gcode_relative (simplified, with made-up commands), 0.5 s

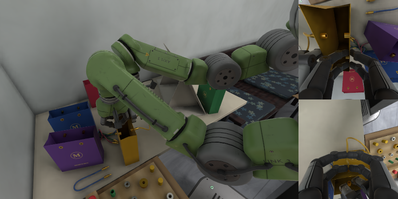R 450 210 124, -16 7 -98, -90 39 17, 0, tips 19 -6 129, 18 3 129, -18 9 129, -18 -8 129. L 483 281 139, 31 -13 -94, 42 91 1, 0, tips 19 8 147, 18 -4 145, -18 -3 145, -18 9 146. Base. Camera 121 450 509, 59 -55 -59, -69 -72 -2

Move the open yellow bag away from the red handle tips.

T1 G91 G1 X-2.6 Y-5.5 Z-1.0
T1 M100 (thumb) -0.3 -1.2 1.7
T1 M100 (index) 0.0 2.1 3.8
T1 M100 (middle) 0.0 2.2 2.9
T1 M100 (ring) 0.0 -2.2 3.8
T2 G91 G1 X0.3 Y-0.2 Z-0.5
T2 M100 (index) 0.0 1.7 -0.8
T2 M100 (middle) 0.0 1.7 -0.8
